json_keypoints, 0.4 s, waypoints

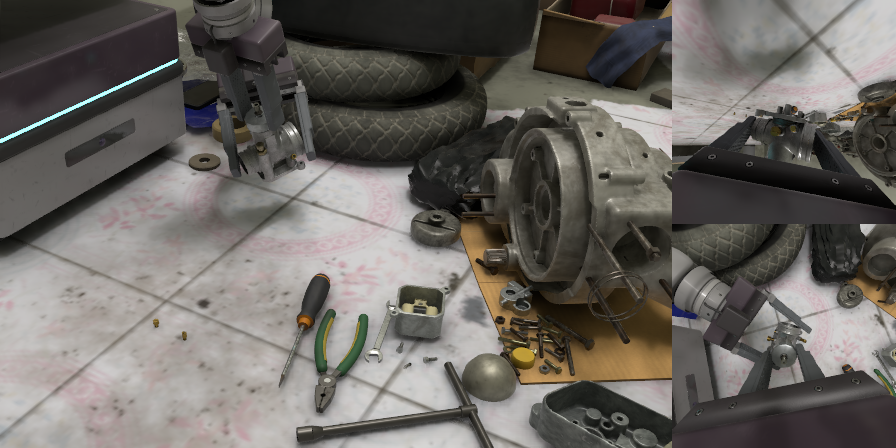R 455 55 178, 1 35 -94, 100 -5 -1, 41. L 464 71 108, 58 -62 -53, 80 55 23, 94. Camera 986 -717 598, -40 75 -53, 87 49 3
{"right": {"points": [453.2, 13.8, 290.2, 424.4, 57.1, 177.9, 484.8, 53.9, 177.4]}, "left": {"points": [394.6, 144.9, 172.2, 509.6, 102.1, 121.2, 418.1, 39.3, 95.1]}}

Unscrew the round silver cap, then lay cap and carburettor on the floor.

{"right": {"points": [452.9, 13.7, 289.2, 438.2, 37.8, 169.8, 471.4, 73.4, 183.7]}, "left": {"points": [394.0, 145.7, 173.4, 504.9, 99.9, 121.3, 421.4, 42.5, 97.9]}}
